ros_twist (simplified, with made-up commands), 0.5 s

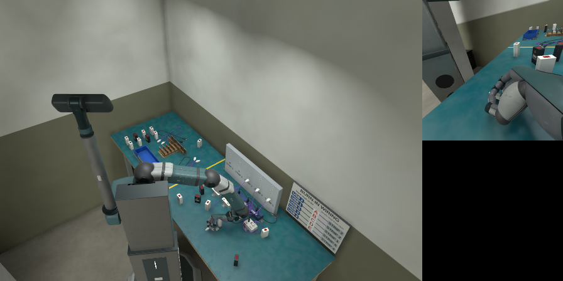R 1 -331 25, -50 58 -65, 76 65 0, 0, tips 17 40 106, 20 49 107, 6 45 63. Base. Camera -1024 -197 1617, 76 -10 -65, -12 -99 1

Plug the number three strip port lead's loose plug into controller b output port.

twist: {linear: {x: 0.000, y: -0.001, z: 0.001}, angular: {x: 0.00, y: 0.00, z: 0.00}}
gripper: {position: 0.000}
thumb: {thumb_x: -0.004, thumb_y: -0.031, thumb_z: 0.018}
index: {index_x: -0.004, index_y: 0.028, index_z: 0.020}
middle: {middle_x: 0.000, middle_y: 0.003, middle_z: -0.006}
cmd_vel: {linear: {x: 0.000, y: 0.000}, angular: {z: 0.000}}
